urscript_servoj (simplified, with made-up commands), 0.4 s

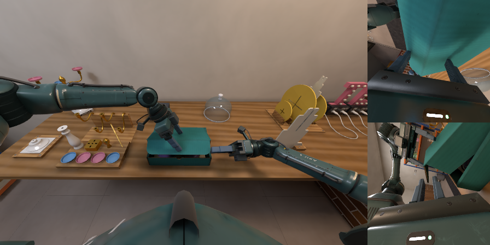R joints 37 58 -62 98 -21 56 -45, 398 -116 133, -4 100 -3, 47 -1 -88, 20. L joints 97 32 -105 99 114 -55 -32, 441 20 147, -9 -48 -87, 99 -2 -10, 87. Torso joints 409. Base. Head 0 41. Camera 113 0 524, 75 0 -66, 0 -100 0
right: servoj([0.6458, 1.0111, -1.0850, 1.7084, -0.3613, 0.9754, -0.7786])
right: rq_move(208)
left: servoj([1.6916, 0.5644, -1.8371, 1.7308, 1.9958, -0.9585, -0.5633])
left: rq_move(52)
set_torso([0.409])
set_base([0.000, 0.000, 0.0000])
set_head([0.0015, 0.7203])

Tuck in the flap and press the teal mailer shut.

right: servoj([0.7380, 1.1018, -1.0750, 1.6790, -0.4466, 1.0499, -0.7132])
right: rq_move(220)
left: servoj([1.6913, 0.5643, -1.8375, 1.7304, 1.9945, -0.9578, -0.5638])
